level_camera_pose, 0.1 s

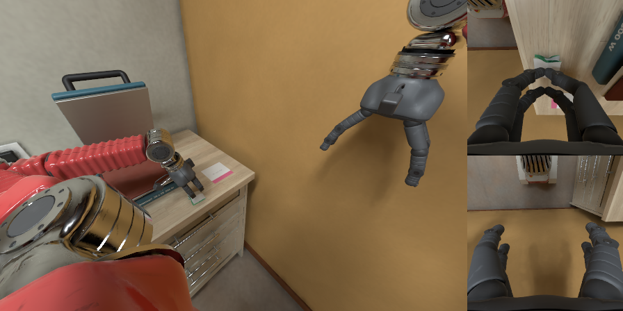R 267 193 271, 0 100 0, -67 0 74, 126, tips 18 -74 147, 18 74 147, -18 74 147, -18 -74 147. L -144 459 426, 24 95 19, -64 1 77, 0, tips 19 5 147, 18 -7 149, -18 -6 147, -18 6 148. Camera 1420, 0 58 82, 100 0 0
R567548318500600500433500574126t500500500i500500500m500500500r500500500 L464615356524595519436501577000t500500500i500500500m500500500r500500500

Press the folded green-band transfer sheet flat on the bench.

L465612357524595519436501577011t500513501i500488500m500488501r500512501
